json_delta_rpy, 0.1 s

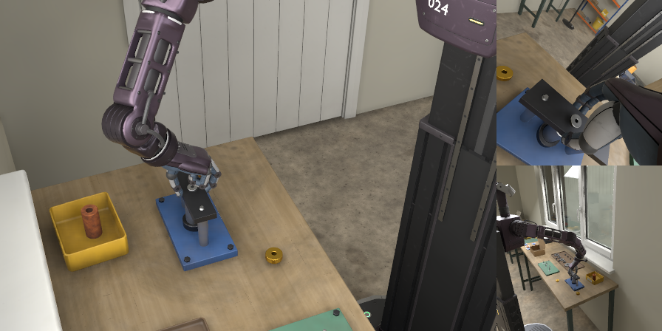R 386 -288 104, 0 0 -100, -93 37 0, 34, tips 14 17 104, 21 63 106, 6 63 105, -8 36 47, -18 35 42. Base. Camera 929 442 939, -51 -55 -65, -73 68 0

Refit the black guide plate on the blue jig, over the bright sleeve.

{"arm": {"position": {"x": 0.7, "y": -1.0, "z": -0.2}, "grip": 0.24}}
